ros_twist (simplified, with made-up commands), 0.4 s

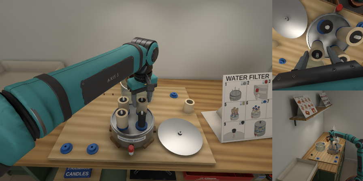R 503 -457 163, 0 0 -100, -26 97 0, 60. Camera 65 -326 573, 77 -19 -61, -23 -97 1

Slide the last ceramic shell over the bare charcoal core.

twist: {linear: {x: 0.001, y: -0.016, z: 0.102}, angular: {x: 0.00, y: 0.00, z: 0.00}}
gripper: {position: 0.060}
